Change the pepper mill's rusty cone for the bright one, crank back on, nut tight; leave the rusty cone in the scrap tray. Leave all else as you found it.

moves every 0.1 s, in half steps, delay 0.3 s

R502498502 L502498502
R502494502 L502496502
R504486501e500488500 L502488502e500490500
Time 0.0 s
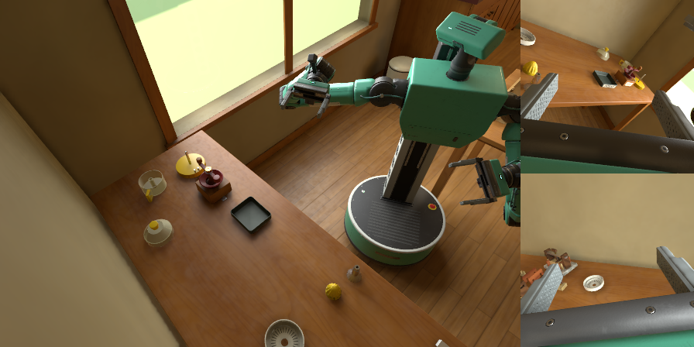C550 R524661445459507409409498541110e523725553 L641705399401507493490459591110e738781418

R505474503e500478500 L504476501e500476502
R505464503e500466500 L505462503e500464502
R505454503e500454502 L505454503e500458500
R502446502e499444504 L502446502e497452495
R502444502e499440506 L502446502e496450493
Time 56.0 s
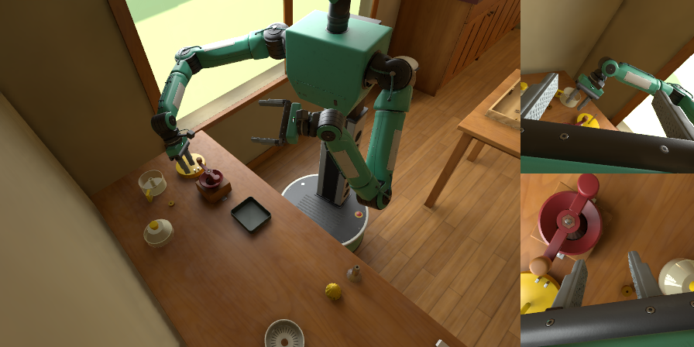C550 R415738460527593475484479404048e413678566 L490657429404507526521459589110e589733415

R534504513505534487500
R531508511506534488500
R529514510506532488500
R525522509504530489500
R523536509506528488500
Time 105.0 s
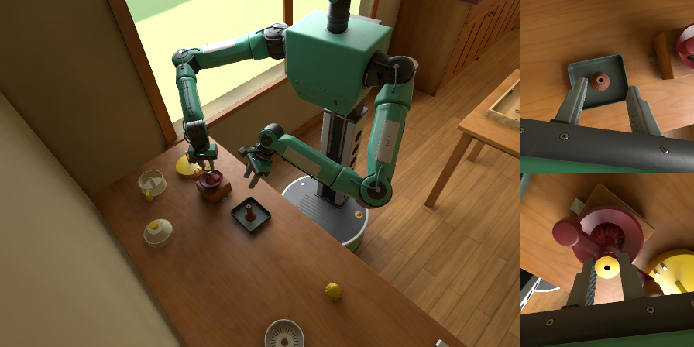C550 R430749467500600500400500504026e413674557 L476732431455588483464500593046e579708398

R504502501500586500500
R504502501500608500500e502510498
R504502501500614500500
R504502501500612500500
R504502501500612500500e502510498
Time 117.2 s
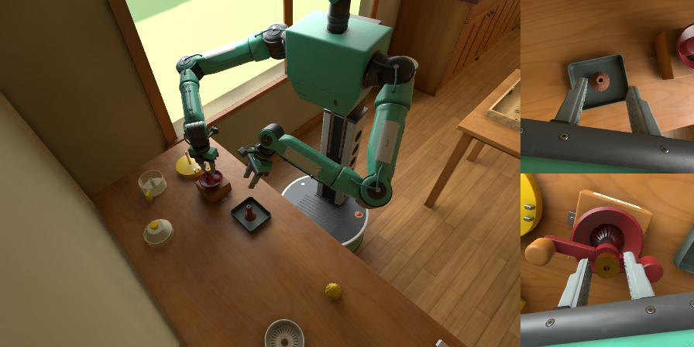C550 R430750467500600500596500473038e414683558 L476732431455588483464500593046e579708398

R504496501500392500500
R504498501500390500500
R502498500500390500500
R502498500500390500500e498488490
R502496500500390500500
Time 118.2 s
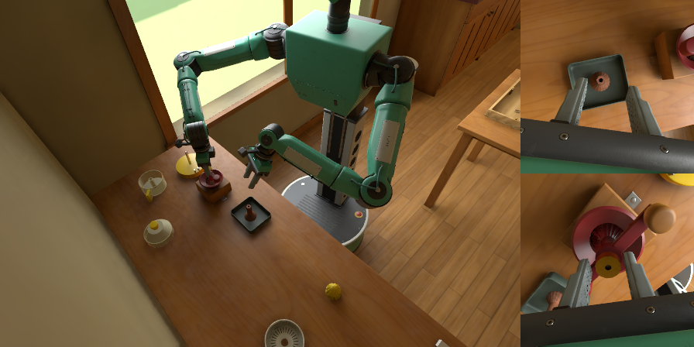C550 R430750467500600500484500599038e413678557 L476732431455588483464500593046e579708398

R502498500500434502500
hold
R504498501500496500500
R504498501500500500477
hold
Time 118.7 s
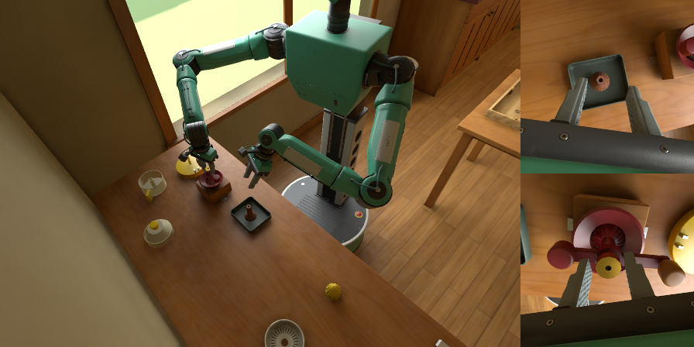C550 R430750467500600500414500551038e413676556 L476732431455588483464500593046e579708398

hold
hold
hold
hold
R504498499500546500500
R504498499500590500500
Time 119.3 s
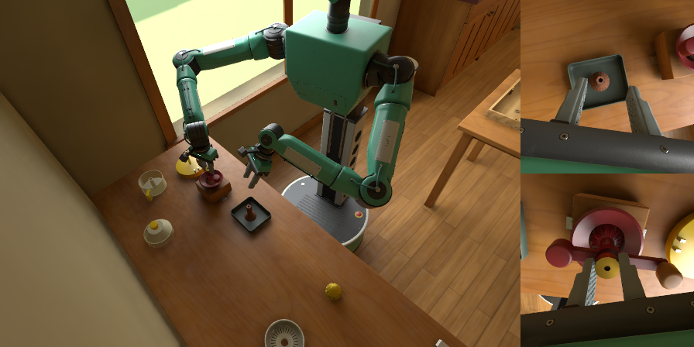C550 R430750467499600500413499549026e413676556 L476732431455588483464500593046e579708398

R504498499498608500500e502508498
R504498499498612500500
R504498499500612500500
R504498499500610500500e502508498
R504498499498610500500
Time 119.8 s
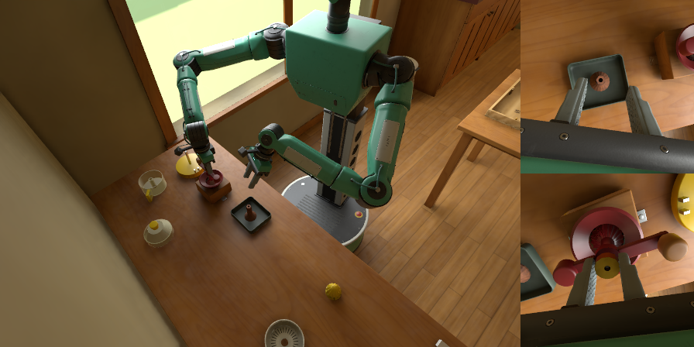C550 R430750467500600500457500590026e413677557 L476732431455588483464500593046e579708398

R504498499498610502500
R504498499500608502500
R504498499498610500500e502508498
R504498499498610500500
R504498499500610500500
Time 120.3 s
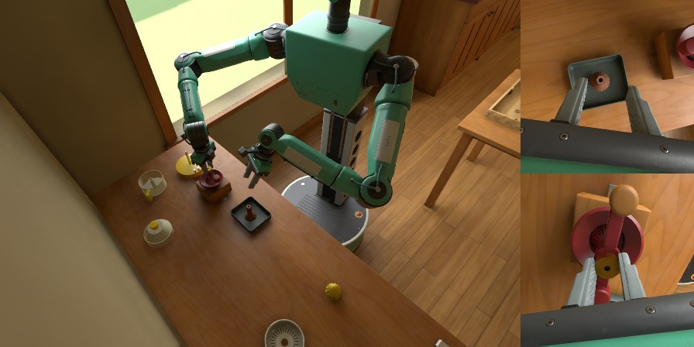C550 R430750467500600500553500585026e414680557 L476732431455588483464500593046e579708399

R504498499498610500500
R504498499498610502500e502510500
R504498499500610502500
R504498499500610502500
R504498499498612502500
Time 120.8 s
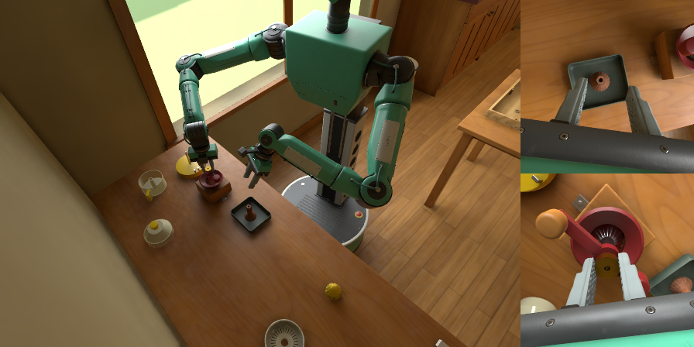C550 R430750467500600500600500500026e414683558 L476732431455588483464500593046e579708398

R504498499498610502500e503510495
R504498499498610500500
R504498499500610500500
R504498499500610500500
R504498499498610502500e503510495
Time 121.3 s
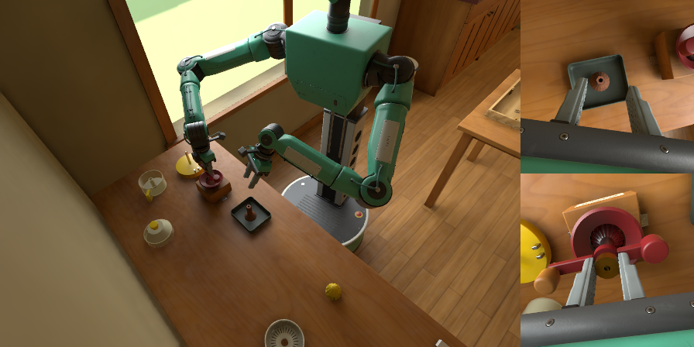C550 R430750467500600500553500415026e415686558 L476732431455588483464500593046e579708398

R504498499498608502500
R504498499498608500500
R504498499498610500500
R504498499500604500500e503512497
R504498499498566500500
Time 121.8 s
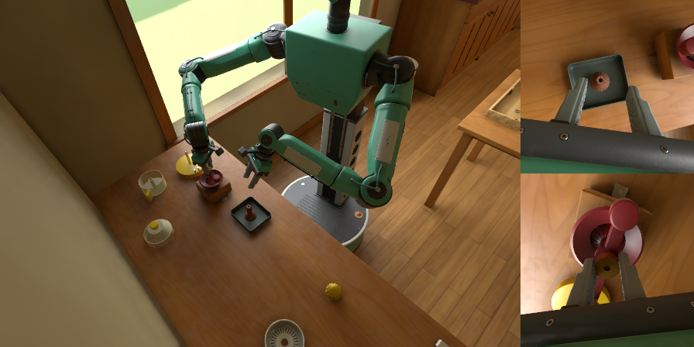C550 R430750467500600500457500410026e416689559 L476732431455588483464500593046e579708399

hold
hold
hold
R504498499500500500512
hold
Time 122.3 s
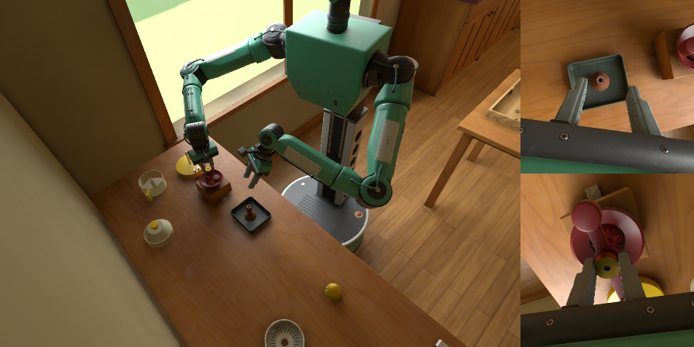C550 R430750467500600500414500449026e417691559 L476732431455588483464500593046e579708398

hold
hold
R500498502500476500500
R502498502500432500500
R502496502500402500500
R504496501500390500500e495484495
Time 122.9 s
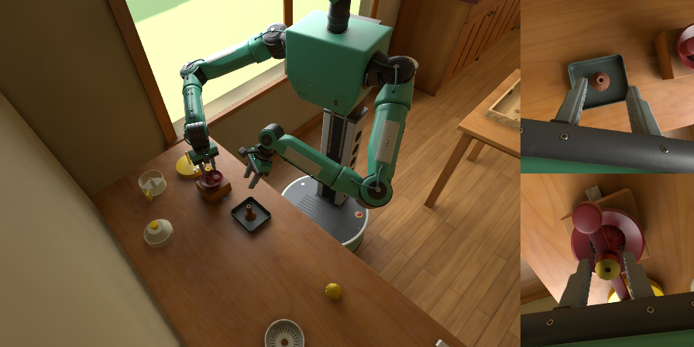C550 R430750467500600500414500449038e417691559 L476732431455588483464500593046e579708398

R504498501500390500500
R502498500500390500500
R502498500500392500500
R502496500500392500500e496484493
R502496502500390500500
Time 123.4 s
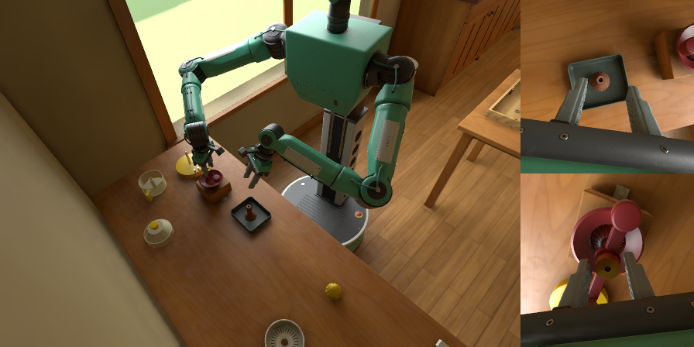C550 R430750467500600500479500402038e416688559 L476732431455588483464500593046e579708398

R502498502500390500500
R504500501502390500500
R504498499502390500500
R504496499500390500500e496486493
R502496502500390500500
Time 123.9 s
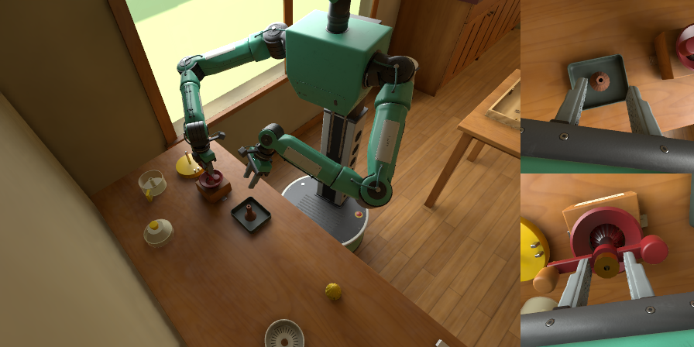C550 R430750467500600499571500430038e415685559 L476732431455588483464500593046e579708399

R502496502500390500500
R502498502500390500500
R502498500500390500500e498488492
R502498500500390500500
R504498499500390500500
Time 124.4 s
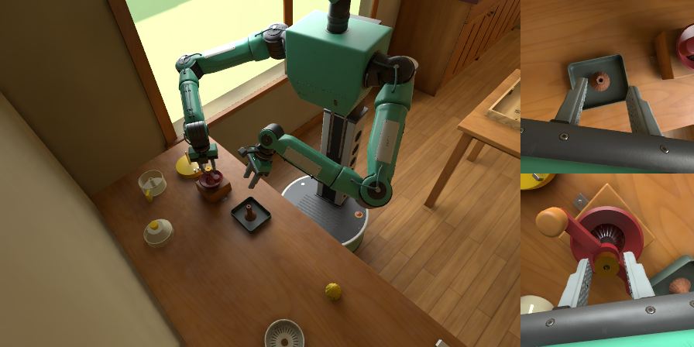C550 R430750467500600500598500522038e414682558 L476732431455588483464500593046e579708398

R504498501500390500500
R502496502500390500500e498488490
R502496502500390500500
R502496500500392500500
R504498499500390500500
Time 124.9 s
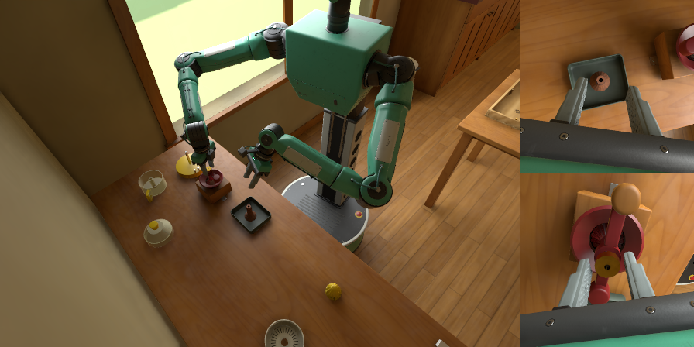C550 R430750467500600500533500594038e414680557 L476732431455588483464500593046e579708399

R504498499500390500500e498488492
R502498502500390500500
R502498502500416500500
R502498502500458500500
R502496500500488500500
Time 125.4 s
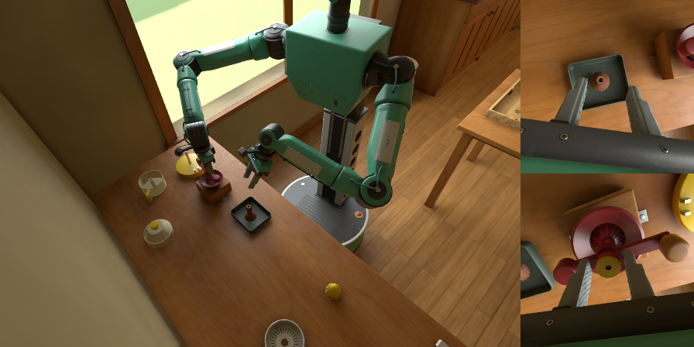C550 R430750467500600500438500578038e413677557 L476732431455588483464500593046e579708398

hold
R504498501500500502477
R504498501
hold
hold
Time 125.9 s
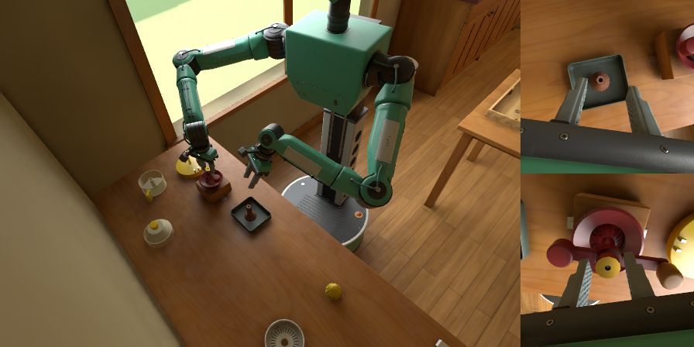C550 R430750467500600500413500549038e413676556 L476732431455588483464500593046e579708399

hold
hold
R504498499498546500500
R504498499498590500500
R504498499498608500500e502508498
R504498499498610500500
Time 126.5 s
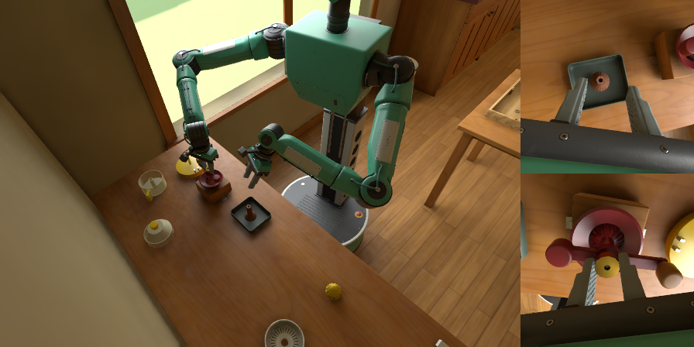C550 R430750467499600500414499552026e413676556 L476732431455588483464500593046e579708399

R504498499498610500500
R504498499500610500500e502510498
R504498499500610500500
R504498499498610500500
R504498499498610500500e502510500
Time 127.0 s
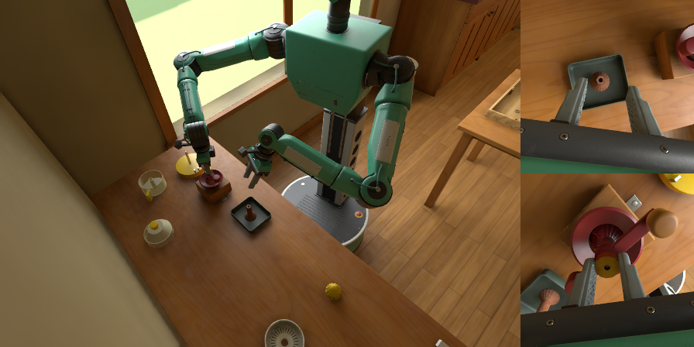C550 R430750467500600500496500600026e413678557 L476732431455588483464500593046e579708399

R504498499498610502500
R504498499498610502500
R504498499498610500500e502510500
R504498499498610500500
R504498499498610500500
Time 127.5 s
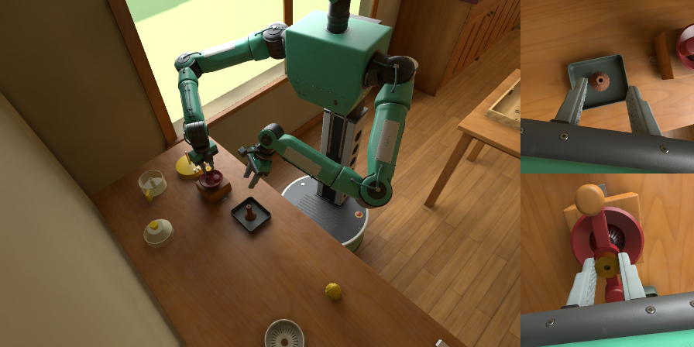C550 R430750467500600500582500557026e414681557 L476732431455588483464500593046e579708398

R504498499500610500500
R504498499500610502500e502508498
R504498499498610502500
R504498499498610502500
R504498501500610502500
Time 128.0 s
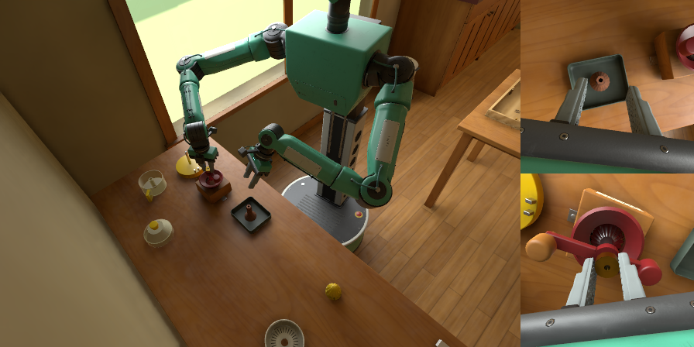C550 R430750467500600500592500461026e415684558 L476732431455588483464500593046e579708398

R504498501500610500500e503512497
R504498499500610500500
R504498499500610500500
R504498499498610502500
R504498499498610502500e503512497
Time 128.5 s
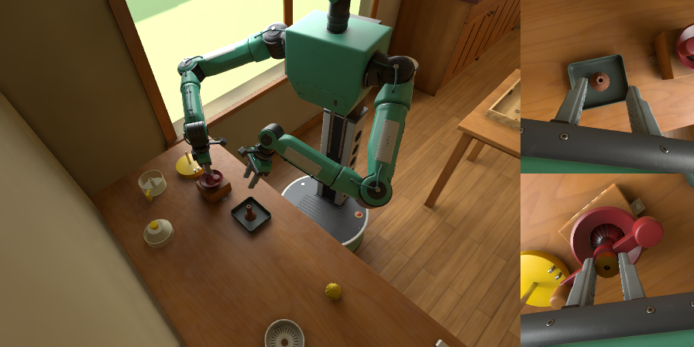C550 R430750467500600500516500401026e415687559 L476732431455588483464500593046e579708398

R504498499500610500500
R504498499498602500500
R504498499498566500500
R504498499500526500500
hold
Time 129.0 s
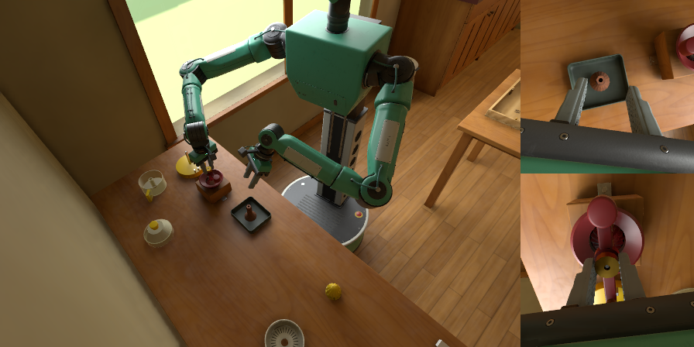C550 R430750467500600500426500433026e416690559 L476732431455588483464500593046e579708399

hold
R504498499500498500512
hold
hold
hold
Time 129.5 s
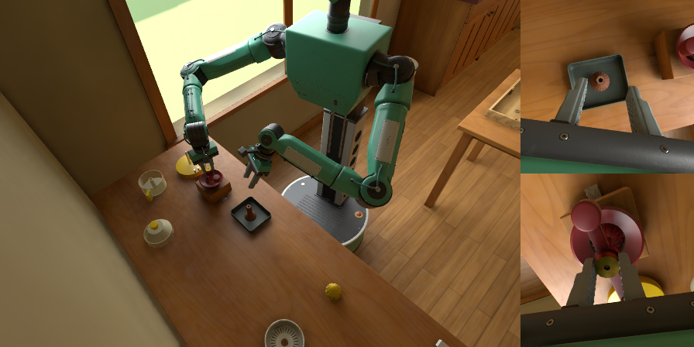C550 R430750467500600500414500450026e417692559 L476732431455588483464500593046e579708399

R502498502498492500500
R502498502500456500500e497490497
R502498502500418500500
R502496500500398500500
R504498501500394500500
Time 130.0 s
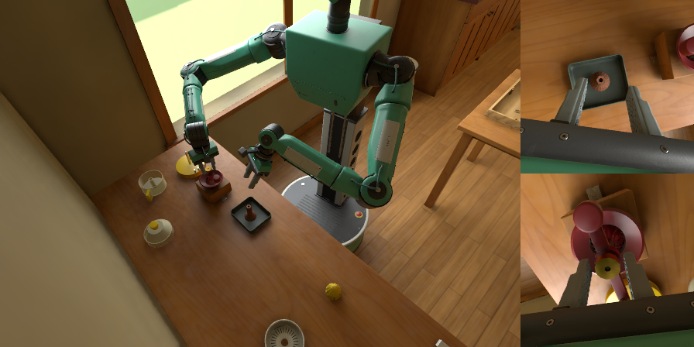C550 R430750467500600500417500444038e417692559 L476732431455588483464500593046e579708399

R504498501500392500500e494484493
R502498500500392500500
R502496500500392500500
R502498502502394500500
R504498501502394500500
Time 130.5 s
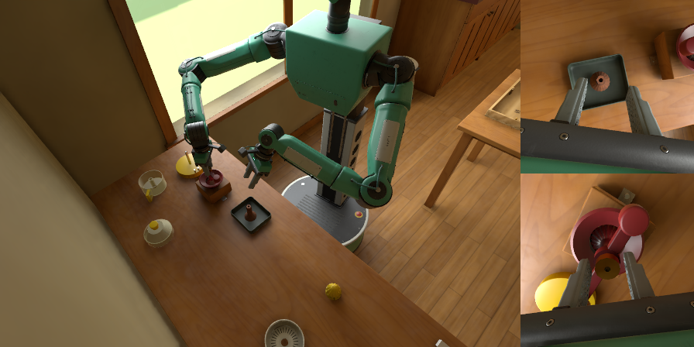C550 R430750467500600500496500400038e416688559 L476732431455588483464500593046e579708399

R504498499500394500500e497486495
R502498500500392500500
R502496500500392500500
R504498501500392500500
R502498502500394500500e498488490
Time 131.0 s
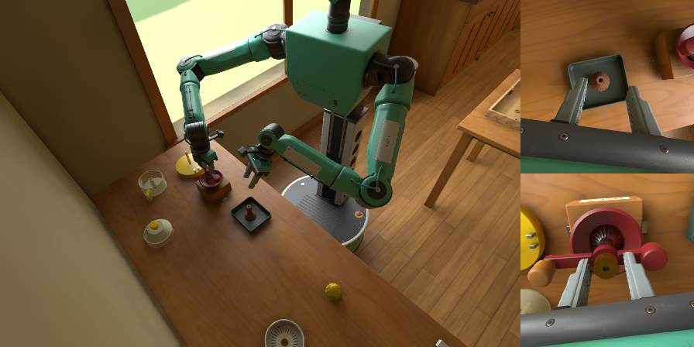C550 R430750467500600500580500441038e415685558 L476732431455588483464500593046e579708398

R502498502500394500500
R502498500500392500500
R502498502500394500500
R502496502500394500500e498488490
R504496501500394500500
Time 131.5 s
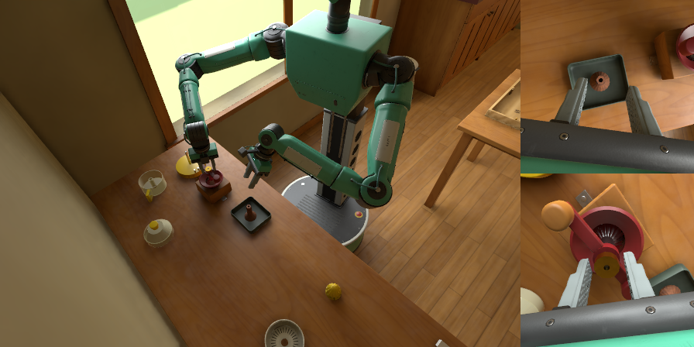C550 R430750467500600500594500534038e414682558 L476732431455588483464500593046e579708399

R504498499500392500500
R502498500500392502500
R502498500500392502500e498486490
R502498502500392500500
R502496502500400500500
